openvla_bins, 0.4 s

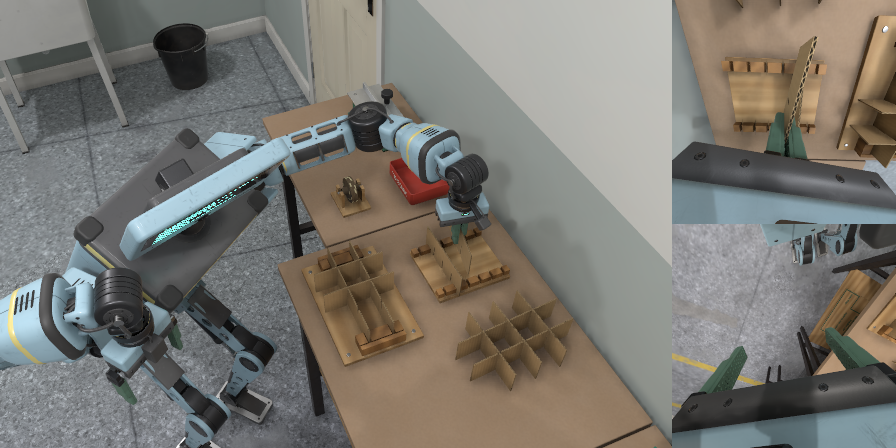R -315 251 1130, 4 67 74, 51 -65 56, 110. L 292 32 1563, 5 67 74, -98 16 -8, 2. Base. Camera 1323, -4 -67 -74

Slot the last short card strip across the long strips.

128 128 128 128 128 128 255 76 153 101 132 184 189 1 128 128 128
